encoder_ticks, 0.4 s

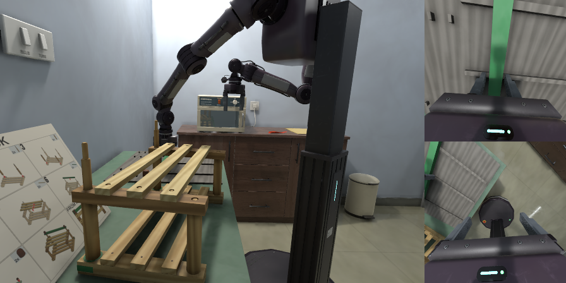R joints 3 0 -37 112 5 -113 33, 376 -13 282, 0 0 -100, 0 -100 0, 110. L joints 49 24 -79 30 -53 -11 -131, 518 305 28, 0 0 -100, -64 -77 0, 41. Torso joints 926. Base. Camera -474 917 367, 72 -67 -21, -67 -74 3
2078,2053,1629,3318,2100,757,2419,110,2602,2316,1149,2384,1440,1920,554,41,926,0,0,2048

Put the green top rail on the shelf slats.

2078,2053,1629,3318,2100,757,2419,110,2603,2316,1149,2384,1439,1920,554,1,926,0,0,2048
